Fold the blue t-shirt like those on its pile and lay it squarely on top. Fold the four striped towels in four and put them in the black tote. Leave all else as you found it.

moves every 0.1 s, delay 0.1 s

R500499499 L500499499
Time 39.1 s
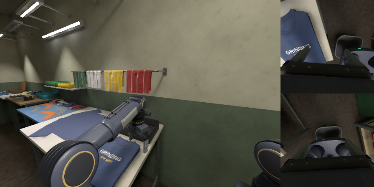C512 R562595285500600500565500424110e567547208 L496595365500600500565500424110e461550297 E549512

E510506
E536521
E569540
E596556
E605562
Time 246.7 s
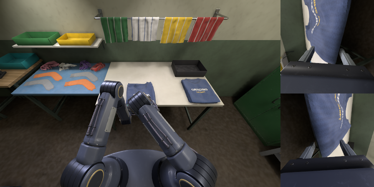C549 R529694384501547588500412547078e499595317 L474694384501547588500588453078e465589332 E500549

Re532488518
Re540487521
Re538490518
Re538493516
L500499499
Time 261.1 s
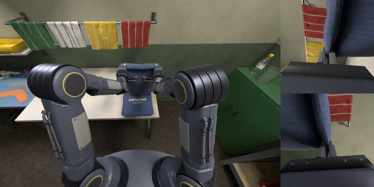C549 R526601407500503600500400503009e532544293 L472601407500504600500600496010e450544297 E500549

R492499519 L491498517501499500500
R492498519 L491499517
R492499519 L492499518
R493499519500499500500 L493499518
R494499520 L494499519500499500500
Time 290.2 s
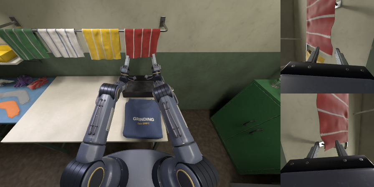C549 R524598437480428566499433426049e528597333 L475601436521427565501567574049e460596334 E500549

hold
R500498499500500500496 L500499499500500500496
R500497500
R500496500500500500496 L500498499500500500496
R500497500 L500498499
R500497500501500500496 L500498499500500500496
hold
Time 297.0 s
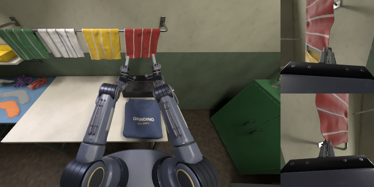C549 R524597438479427565500433426002e529597333 L475601436521428566500567574002e460596334 E500549

hold
hold
R500499499500500500505
L500499499501500500505
hold
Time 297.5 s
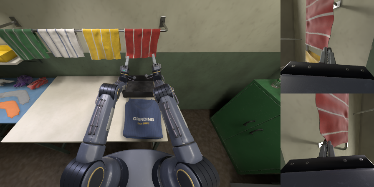C549 R524596438479427565500433426002e529597333 L475601437521427565500567574002e460597335 E500549

hold
L500499498
R500499498
hold
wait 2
Le507503499
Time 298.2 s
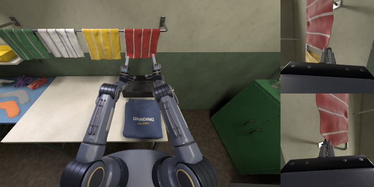C549 R524597438479427565500433426002e529597333 L475601436521427565500567574002e460597335 E500549

Le516506499
Le519507498
Le518508498
Le517509498
R500499498 Le517508497
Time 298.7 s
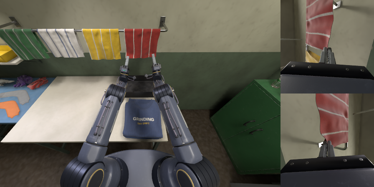C549 R524597438479427565500433426002e529597333 L475601437522427565500567574002e469599333 E500549

R500498493498500500500 L500497493497499499500e516495495
R500496485495500500500 L500495486494499499500
R500493477491500500500 L500491478492500500500
R499492472489500500500 L500490474490500500500
R499491469488500500500 L500489471488500500500
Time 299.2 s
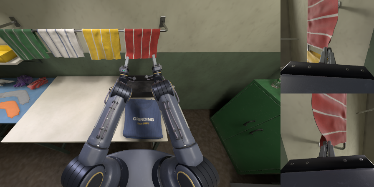C549 R524595429479436574500425434002e525582326 L475599429521436574500575566002e477585326 E500549

R500491468487500500500 L500489470487500500500
R500490468487500500500 L500488470487500500500
R500490469487500500500 L500488471487500500500
R500489471487500500500 L500487472487500500500
R499488471487500500500 L500486471487500500500
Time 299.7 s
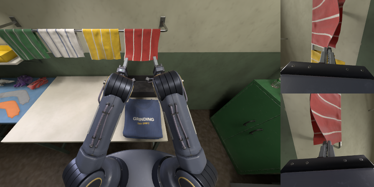C549 R524590413480455587500411454002e524559309 L475593413521455587500589546002e479562310 E500549

R499487471487500500500 L500485470487500500500
R500487471487500500500 L499485471487500500500
R500487471487500500500 L500485471487500500500
R500488471487500500500 L500486471487500500500
R500488471486500500500 L499487471486500500500
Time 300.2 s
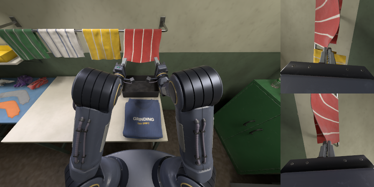C549 R524583398480478595500403477002e532541287 L475585398521478595500597523002e471542287 E500549

R500488471486500500500 L500487471485500500500
R500490472485500500500 L500489472485500500500
R500492474484500500500 L500491474485500500500
R500493476484500500500 L499492476484500500500
R500494476485500500500 L499492476484500500500
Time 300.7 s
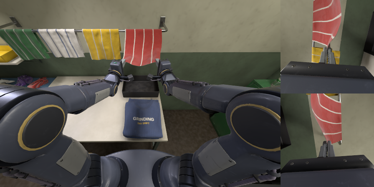C549 R524579383480506598500400506002e552532262 L475580384521506598500600494002e452532262 E500549

R500495476484500500500 L500493476484500500500
R499496476484500500500 L501494477484500500500
R498495477485500500500 L501495478484500500500
R499495478485500500500 L501495478485500500500
R500496479484500500500 L500496478485500500500
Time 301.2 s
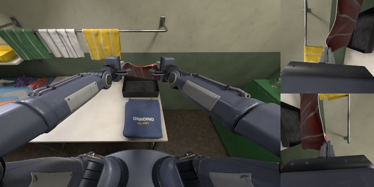C549 R524577371480534592500406535002e551533244 L475577372521534592500594465002e447533245 E500549

R500498479484500500500 L500498479484500500500
R500500480484500500500 L500500480484500500500
R500502481484500500500 L500501481484500501500
R500503483485500500500 L500502482484500501500
R500502483485500500500 L500502483484500500500
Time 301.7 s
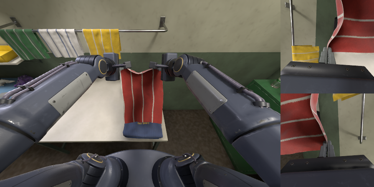C549 R524577361479559578500420560002e542534238 L475577361520560578500579439002e449533239 E500549

R500502483484500500500 L501502483485500500500
R500502483484500499500 L500502483485500500500
R501502483484500499500 L500502483484500500500
R500501484485500500500 L500502484484500500500
R500501484484500501500 L500502484484500500500
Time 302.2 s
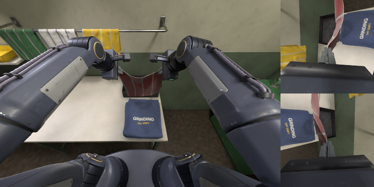C549 R524578352480579558500441581002e540534240 L475578352520579557500558419002e449533242 E500549

R500502485484500500500 L500501484484500500500
R500502487485500500500 L500501487486500500500
R500501489488500500500 L500501490488500500500
R500500491491500500500 L500501492491501500500
R500500494493500500500 L501500493493501500500
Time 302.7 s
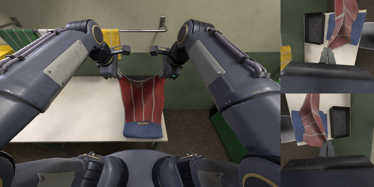C549 R524579346480591537500462593002e539533246 L475579346520591536500537407002e450532248 E500549

L500500495496500500500
hold
R500499498
L500499499
hold
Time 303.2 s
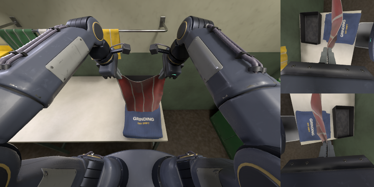C549 R524579345480592534500466594002e539533248 L475579345520592533500534406002e450532249 E500549

hold
hold
hold
hold
hold
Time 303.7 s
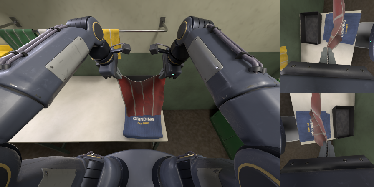C549 R524579345480592534500465594002e539533247 L475579345520592533500534406002e450532249 E500549

hold
hold
hold
hold
hold
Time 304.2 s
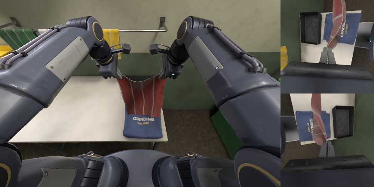C549 R524579345480592534500465594002e539533247 L475579345520592533500534406002e450532249 E500549

hold
hold
hold
hold
hold
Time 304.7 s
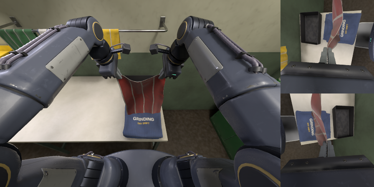C549 R524579345480592534500465594002e539533247 L475579345520592533500534406002e450532249 E500549

hold
hold
hold
hold
hold
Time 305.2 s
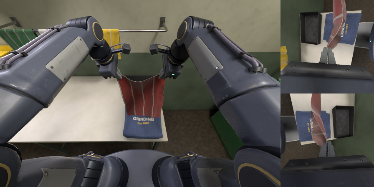C549 R524579345480592534500465594002e539533247 L475579345520592533500534406002e450532249 E500549

hold
hold
hold
hold
hold
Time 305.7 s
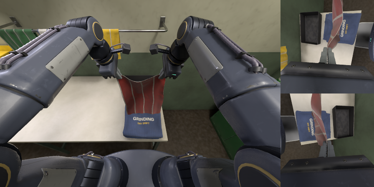C549 R524579345480592534500465594002e539533247 L475579345520592533500534406002e450532249 E500549

hold
hold
hold
hold
hold
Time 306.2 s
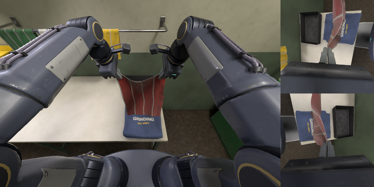C549 R524579345480592534500465594002e539533247 L475579345520592533500534406002e450532249 E500549

hold
hold
hold
hold
hold
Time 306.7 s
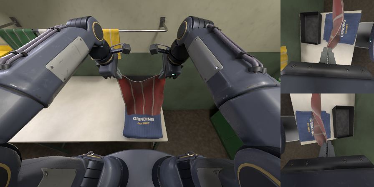C549 R524579345480592534500465594002e539533247 L475579345520592533500534406002e450532249 E500549

hold
hold
hold
hold
hold
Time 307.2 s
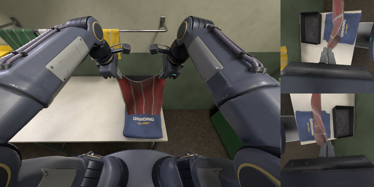C549 R524579345480592534500465594002e539533247 L475579345520592533500534406002e450532249 E500549

hold
hold
hold
hold
hold
hold
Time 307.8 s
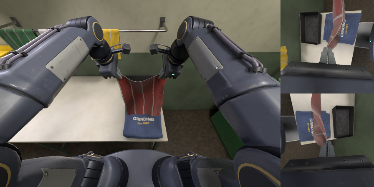C549 R524579345480592534500465594002e539533247 L475579345520592533500534406002e450532249 E500549

hold
hold
hold
hold
hold
B498503497
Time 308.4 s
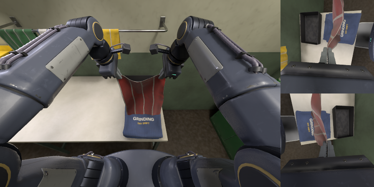C549 R524579345480592534500465594002e539533247 L475579345520592533500534406002e450532249 E500549

B496508493
B493514488
B490519483
B488524478
B486530473
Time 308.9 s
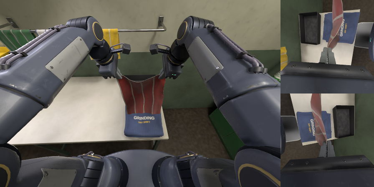C549 R524579345480592534500466594002e538533246 L475579345520592533500534406002e448532248 E500549

B483535469
B481539465
B479543461
B478547458
B475552453
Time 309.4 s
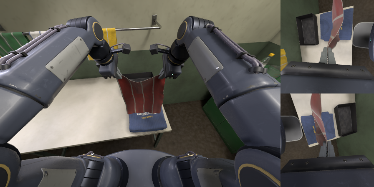C549 R524579345480592534500466594002e536533245 L475579345520592533500534406002e447532248 E500549

B474555450
B473558448
B473559447
B472562445
B470566441
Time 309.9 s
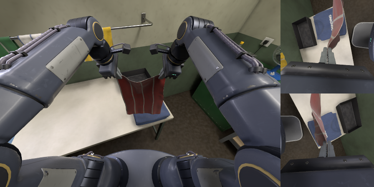C549 R524579345480592534500465594002e536533245 L475579345520592533500534406002e446532248 E500549

B469566441
B469567440
B470567441
B470566441
B469566441
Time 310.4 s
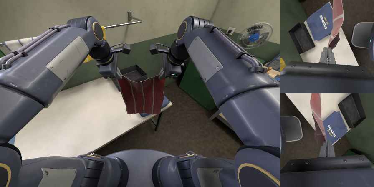C549 R524579345480592534500465594002e536533245 L475579345520592533500534406002e446532248 E500549

B471564443
B471564443
B472560446
B473558448
B474556450
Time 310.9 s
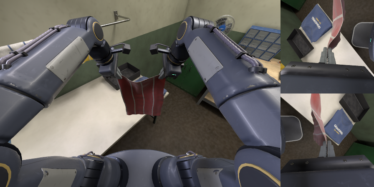C549 R524579345480592534500465594002e536533245 L475579345520592533500534406002e447532248 E500549

B475552453
B477549456
B478547458
B480541463
B482536467
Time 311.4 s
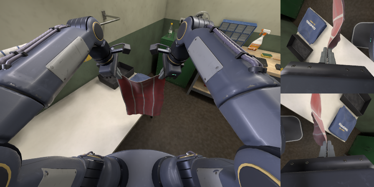C549 R524579345480592534500465594002e538533246 L475579345520592533500534406002e449532249 E500549

B484532471
B487527476
B489522480
B491517485
B494511490
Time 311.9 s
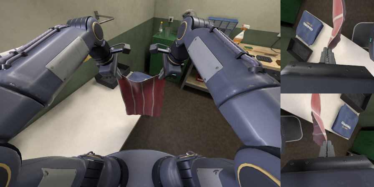C549 R524579345480592534500465594002e539533247 L475579345520592533500534406002e450532249 E500549

B497506495
hold
hold
hold
hold
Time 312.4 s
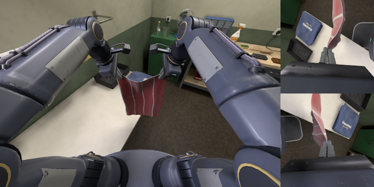C549 R524579345480592534500466594002e539533247 L475579345520592533500534406002e450532249 E500549

hold
hold
hold
hold
hold
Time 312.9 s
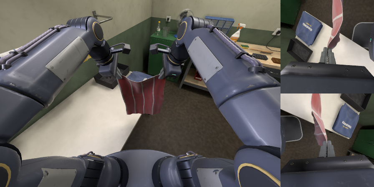C549 R524579345480592534500466594002e539533247 L475579345520592533500534406002e450532249 E500549

hold
hold
hold
hold
hold
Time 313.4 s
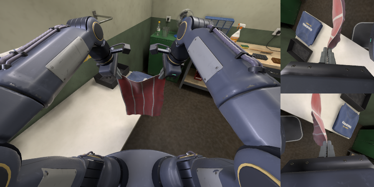C549 R524579345480592534500466594002e539533248 L475579345520592533500534406002e450532249 E500549

hold
hold
hold
hold
hold
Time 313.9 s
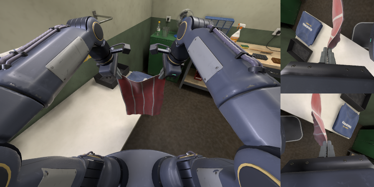C549 R524579345480592534500466594002e539533248 L475579345520592533500534406002e450532249 E500549

hold
hold
hold
hold
hold
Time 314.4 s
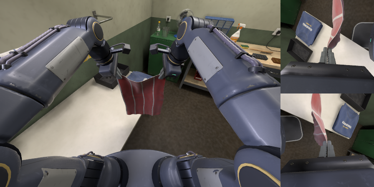C549 R524579345480592534500466594002e539533248 L475579345520592533500534406002e450532249 E500549

hold
hold
hold
Re506499500
Re519498501
Re530498503
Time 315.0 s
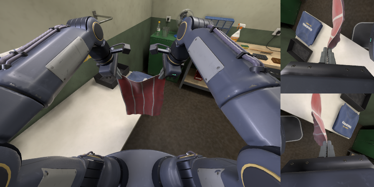C549 R524579345480592534500466594002e543532248 L475579345520592533500534406002e450532249 E500549

Re533499505
Re532500506
Re530501508
Re528502509
Re525503509
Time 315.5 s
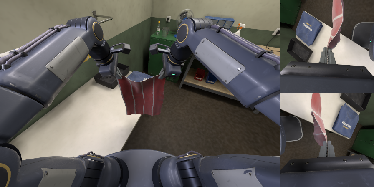C549 R524579345480592534500466594002e560533251 L475579345520592533500534406002e450532249 E500549

Re521503508
Re517503507
Re514503506
Re511503505
Re509502505
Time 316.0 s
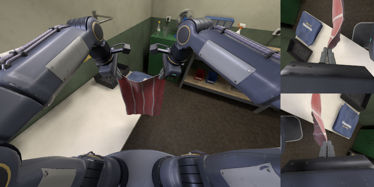C549 R524579345480592534500466594002e569534255 L475579345520592533500534406002e450532249 E500549

hold
R499499498e506502503
R493500494500501500500e506502502 L495500498500501500500
R488500490500502500500 L489501497500502500500
R482501485500503500500 L484501496499503500500
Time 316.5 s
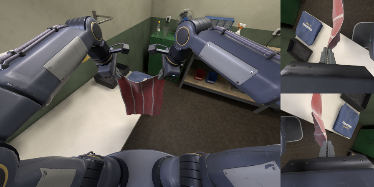C549 R521579343481592534502466594002e571535256 L472579345521592533498534406002e448532249 E500549

R478502483499504500500 L482502495499504500500
R477502483499504501500 L480503496499505500500
R477503483499504501500 L480503497499505500500
R476504482499505501500 L479504497499505501500
R476505483499505500500 L479505497499505501500
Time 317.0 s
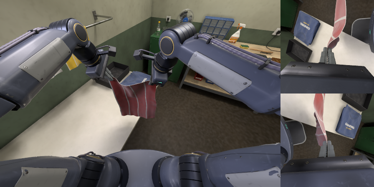C549 R509581335482592534510467594002e570535256 L462581344523593529490532406002e438533249 E500549

R476505484499505500500 L479505498499505500500
R477506485499506500500 L479506499499506500500
R477507485498507501500 L478507500499507501500
R477509486498507501500 L479508501499507501500
R478510488499508501500 L480510501499508500500e484504508
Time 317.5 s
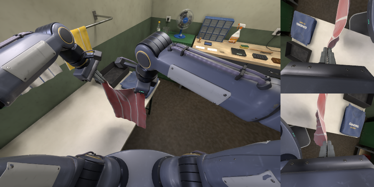C549 R496585327486593534521470593002e563533256 L450585344526594524479530407002e428535252 E500549

R479511490499508501500 L481511502499508500500e495501508
R481514491498509501500 L483513502499509501500e511497510
R484518492498511501500 L484517503498511501500e521495514
R489520495498511501500 L489520503498511500500
R494521499498510501500 L494522503498510500500
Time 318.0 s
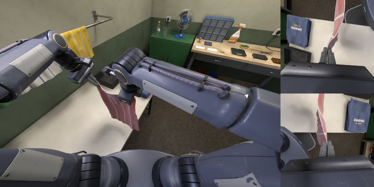C549 R486594323491594533538473588002e553532256 L441594346529594516462527412002e433534259 E500549

R502522505498507500500e487500500 L501521506499507501500
R507521512 L507520513
R510518518 L510518518
R512517520 L511517520
R512517520 L511516520
